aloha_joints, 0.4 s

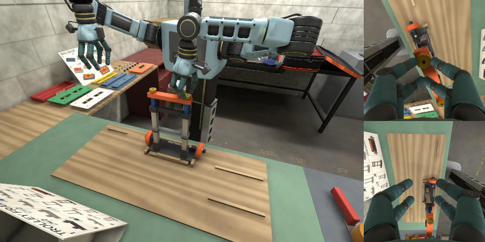R joints 120 43 -96 94 113 -103 -141, 463 -188 440, -2 0 -100, -97 -22 1, 40, tips 18 -28 131, 19 28 131, -19 28 131, -19 -28 131. L joints 117 49 -98 124 -66 87 64, 363 124 362, -2 -8 -100, 99 -16 0, 20, tips 20 17 130, 19 -19 131, -19 -5 126, -19 4 126. Torso joints 810. Base. Camera 876 408 652, -71 -39 -58, -50 86 3
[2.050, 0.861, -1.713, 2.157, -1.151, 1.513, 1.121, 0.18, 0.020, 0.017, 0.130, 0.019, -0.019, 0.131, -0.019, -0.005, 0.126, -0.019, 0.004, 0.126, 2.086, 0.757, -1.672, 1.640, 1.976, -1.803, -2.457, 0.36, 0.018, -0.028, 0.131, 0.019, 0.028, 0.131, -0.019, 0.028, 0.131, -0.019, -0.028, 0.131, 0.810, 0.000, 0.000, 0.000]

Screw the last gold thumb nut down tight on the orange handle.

[2.008, 0.871, -1.664, 2.166, -1.146, 1.550, 0.777, 0.04, 0.019, -0.014, 0.113, 0.020, 0.029, 0.095, -0.019, 0.025, 0.102, -0.019, -0.025, 0.102, 2.086, 0.757, -1.672, 1.642, 1.976, -1.803, -2.456, 0.36, 0.018, -0.028, 0.132, 0.019, 0.028, 0.131, -0.019, 0.029, 0.131, -0.019, -0.028, 0.131, 0.810, 0.000, 0.000, 0.000]
